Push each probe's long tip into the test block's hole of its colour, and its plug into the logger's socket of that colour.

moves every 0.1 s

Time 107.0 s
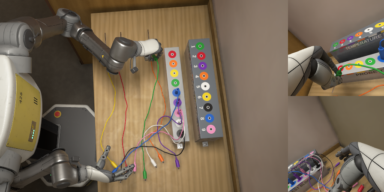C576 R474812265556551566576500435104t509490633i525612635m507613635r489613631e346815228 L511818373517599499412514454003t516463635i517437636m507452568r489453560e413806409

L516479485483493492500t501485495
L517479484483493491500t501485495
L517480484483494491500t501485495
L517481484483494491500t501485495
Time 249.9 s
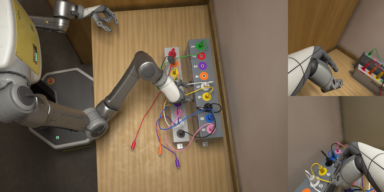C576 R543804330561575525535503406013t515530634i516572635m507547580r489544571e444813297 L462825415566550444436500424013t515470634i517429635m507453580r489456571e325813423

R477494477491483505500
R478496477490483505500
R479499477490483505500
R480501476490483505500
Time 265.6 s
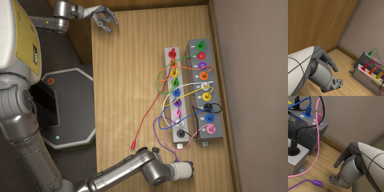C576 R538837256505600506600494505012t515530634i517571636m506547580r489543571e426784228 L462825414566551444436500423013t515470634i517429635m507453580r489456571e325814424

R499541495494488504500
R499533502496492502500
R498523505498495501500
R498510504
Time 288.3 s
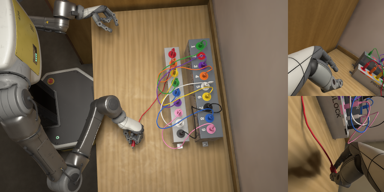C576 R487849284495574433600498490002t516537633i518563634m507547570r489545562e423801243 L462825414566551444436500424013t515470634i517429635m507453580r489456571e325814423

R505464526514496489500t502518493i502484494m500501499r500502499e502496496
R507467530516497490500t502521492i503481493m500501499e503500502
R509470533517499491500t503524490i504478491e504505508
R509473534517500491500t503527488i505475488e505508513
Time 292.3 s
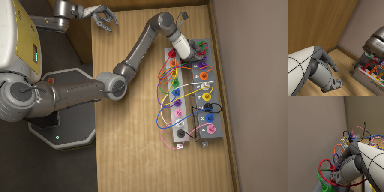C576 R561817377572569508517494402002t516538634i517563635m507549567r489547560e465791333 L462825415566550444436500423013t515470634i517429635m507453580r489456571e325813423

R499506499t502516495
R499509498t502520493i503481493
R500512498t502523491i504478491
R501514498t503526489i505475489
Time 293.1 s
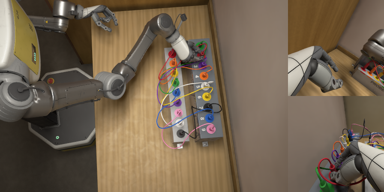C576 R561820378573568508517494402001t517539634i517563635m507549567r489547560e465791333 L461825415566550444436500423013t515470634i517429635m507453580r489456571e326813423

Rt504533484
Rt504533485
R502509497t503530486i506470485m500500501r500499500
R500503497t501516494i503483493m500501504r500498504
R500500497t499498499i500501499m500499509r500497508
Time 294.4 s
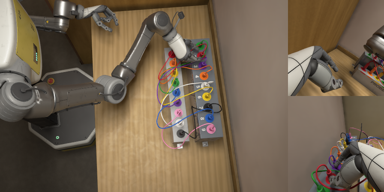C576 R555813376572569508517494402015t515529634i516573636m507547579r489543571e464793330 L462825415566550444436500424013t515470634i517429635m507453580r489456571e325813423

R469463490e498508484
R464460486e498508482
R460461484e489513489
R458466482e472522504
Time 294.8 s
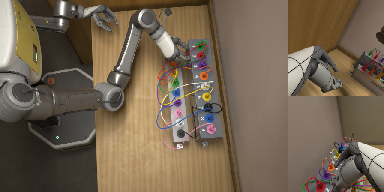C576 R541797371572569509518494402015t515529634i517572636m507547580r489543571e462798324 L462825415566550444436500424013t515470634i517429635m507453580r489456571e325813423

R458473482e461527514
R461480484e461524516
R467487487e467518513
R477492490e477511508
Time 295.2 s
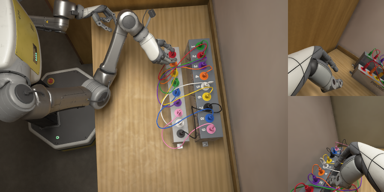C576 R526790365572569509518494402015t515529634i517572636m507547580r489543571e447807329 L462825415566550444436500424013t515470634i517429635m507453580r489456571e325814423

R489497494e488505504
hold
hold
hold
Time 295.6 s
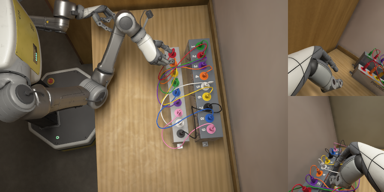C576 R525790364572569508517494402015t515529634i517572636m507547580r489543571e444809329 L462825415566550444436500424013t515470634i517429635m507453580r489456571e325813423

hold
hold
hold
R499499499
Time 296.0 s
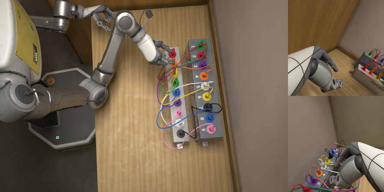C576 R525790364572569508517494402015t515529634i517572636m507547580r489543571e444809330 L462825415566550444436500423013t515470634i517429635m507453580r489456571e325813423

hold
hold
hold
hold
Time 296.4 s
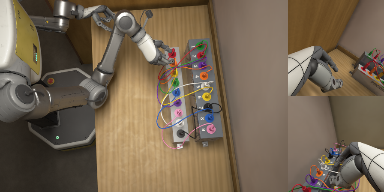C576 R525790364572569508517494402015t515529634i517572636m507547580r489543571e444808330 L462825415566550444436500423013t515470634i517429635m507453580r489456571e325813423

done
